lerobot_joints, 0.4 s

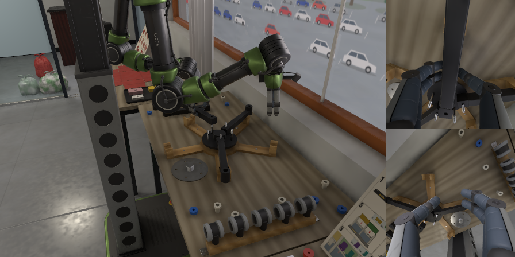R joints 24 -2 122 44 -104 111, 450 -299 292, 11 0 -99, -50 -87 -6, 40, tips 0 -29 145, 12 28 147, -12 28 146. L joints -39 -24 112 -33 -70 -117, 309 102 116, -6 0 -100, 95 31 -5, 21, tips 0 19 144, 12 -19 147, -12 -19 147. Torso joints 727. Base. Camera -82 -1074 740, 25 83 -50, 95 -31 -3
{"right_j1.pos": 24.5, "right_j2.pos": -2.4, "right_j3.pos": 122.0, "right_j4.pos": 44.2, "right_j5.pos": -103.7, "right_j6.pos": 110.7, "right_grip.pos": 31, "right_thumb_x.pos": 0.0, "right_thumb_y.pos": -28.7, "right_thumb_z.pos": 145.0, "right_index_x.pos": 11.5, "right_index_y.pos": 27.8, "right_index_z.pos": 146.8, "right_middle_x.pos": -11.5, "right_middle_y.pos": 28.2, "right_middle_z.pos": 146.4, "left_j1.pos": -39.0, "left_j2.pos": -23.9, "left_j3.pos": 112.2, "left_j4.pos": -32.9, "left_j5.pos": -69.9, "left_j6.pos": -117.0, "left_grip.pos": 17, "left_thumb_x.pos": 0.0, "left_thumb_y.pos": 18.9, "left_thumb_z.pos": 144.0, "left_index_x.pos": 11.5, "left_index_y.pos": -19.2, "left_index_z.pos": 146.7, "left_middle_x.pos": -11.5, "left_middle_y.pos": -19.2, "left_middle_z.pos": 146.6, "t1.pos": 727.5, "forward.pos": 0.0, "left.pos": 0.0, "turn_left.pos": 0.0}

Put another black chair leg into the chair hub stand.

{"right_j1.pos": 24.5, "right_j2.pos": -2.4, "right_j3.pos": 122.0, "right_j4.pos": 44.2, "right_j5.pos": -103.7, "right_j6.pos": 110.7, "right_grip.pos": 31, "right_thumb_x.pos": 0.0, "right_thumb_y.pos": -28.4, "right_thumb_z.pos": 145.2, "right_index_x.pos": 11.5, "right_index_y.pos": 28.4, "right_index_z.pos": 146.7, "right_middle_x.pos": -11.5, "right_middle_y.pos": 28.3, "right_middle_z.pos": 146.3, "left_j1.pos": -39.1, "left_j2.pos": -23.7, "left_j3.pos": 110.4, "left_j4.pos": -33.3, "left_j5.pos": -68.7, "left_j6.pos": -115.9, "left_grip.pos": 5, "left_thumb_x.pos": 0.0, "left_thumb_y.pos": -13.2, "left_thumb_z.pos": 127.0, "left_index_x.pos": 11.5, "left_index_y.pos": 11.7, "left_index_z.pos": 131.7, "left_middle_x.pos": -11.5, "left_middle_y.pos": 10.7, "left_middle_z.pos": 131.7, "t1.pos": 727.6, "forward.pos": 0.0, "left.pos": 0.0, "turn_left.pos": 0.0}
